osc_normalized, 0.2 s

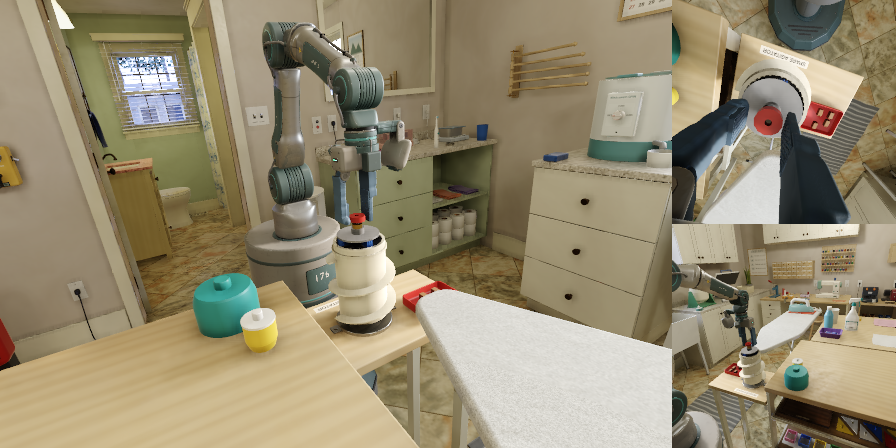R 483 -126 255, 0 0 -100, 24 97 0, 44. Camera 947 -611 481, -71 62 -34, 68 73 -9

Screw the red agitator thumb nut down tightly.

[-0.055, -0.001, 0.004, -0.002, -0.005, 0.712, 0.02]
